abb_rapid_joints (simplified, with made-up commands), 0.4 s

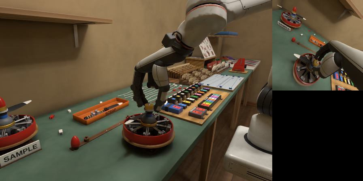R joints -63 -3 108 -63 79 63, 394 383 131, 3 -2 -100, 99 -14 3, 40, tips 21 36 177, 34 97 178, 9 98 178, -14 57 93, -31 55 85. Torso joints 327. Base. Camera 111 821 334, 59 -76 -29, -79 -62 1
MoveAbsJ [-63.4,-2.6,108.4,-62.9,78.8,63.1], v10, fine, tool0;
g_MoveTo 40.1;
Set_thumb [21.2,35.9,176.7];
Set_index [33.8,97.1,177.9];
Set_middle [9.3,97.5,178.1];
Set_ring [-14.2,57.1,93.4];
Set_little [-30.5,55.2,85.0];
Set_torso [327.0];
Set_base [0.0,0.0,0.0];

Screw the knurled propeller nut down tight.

MoveAbsJ [-59.7,-8.7,114.4,-54.2,62.8,50.8], v100, fine, tool0;
g_MoveTo 40.6;
Set_thumb [21.3,35.2,176.9];
Set_index [33.9,97.6,177.9];
Set_ring [-14.2,57.0,93.4];
Set_little [-30.4,55.2,85.1];
